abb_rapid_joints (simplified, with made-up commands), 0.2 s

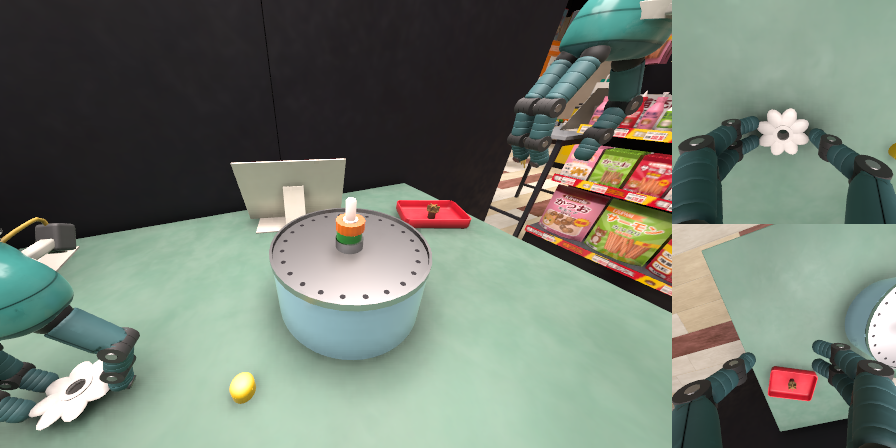R joints 71 87 -49 115 96 -92 -43, 417 -331 195, 0 0 -100, 0 100 0, 62, tips 0 -40 146, 12 39 147, -12 39 147. L joints 77 68 -84 128 -109 72 -10, 342 200 21, 0 0 -100, -1 -100 0, 54, tips 0 36 145, 12 -35 147, -12 -35 147. Torso joints 460. Base. Head -11 30. Camera 196 -17 251, 85 -16 -50, -19 -98 0
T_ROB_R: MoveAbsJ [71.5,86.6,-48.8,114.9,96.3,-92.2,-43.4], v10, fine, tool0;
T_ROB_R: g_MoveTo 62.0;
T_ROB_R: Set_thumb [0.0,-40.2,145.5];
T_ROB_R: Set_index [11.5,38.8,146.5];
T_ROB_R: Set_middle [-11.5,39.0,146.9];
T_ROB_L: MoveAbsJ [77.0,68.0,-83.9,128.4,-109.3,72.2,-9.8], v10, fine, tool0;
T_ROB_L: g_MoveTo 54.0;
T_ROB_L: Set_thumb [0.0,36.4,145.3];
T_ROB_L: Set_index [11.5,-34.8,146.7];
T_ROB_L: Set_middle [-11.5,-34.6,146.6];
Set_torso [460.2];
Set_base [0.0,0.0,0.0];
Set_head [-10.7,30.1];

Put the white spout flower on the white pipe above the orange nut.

T_ROB_R: g_MoveTo 62.9;
T_ROB_R: Set_thumb [0.0,-40.4,145.5];
T_ROB_R: Set_index [11.5,39.1,146.6];
T_ROB_R: Set_middle [-11.5,39.8,146.9];
T_ROB_L: MoveAbsJ [77.1,68.0,-83.8,128.4,-109.3,72.3,-9.7], v10, fine, tool0;
T_ROB_L: g_MoveTo 37.6;
T_ROB_L: Set_thumb [0.0,28.7,144.0];
T_ROB_L: Set_index [11.5,-29.7,145.8];
T_ROB_L: Set_middle [-11.5,-30.1,145.7];
Set_base [0.0,-0.2,0.0];
Set_head [-10.5,30.0];
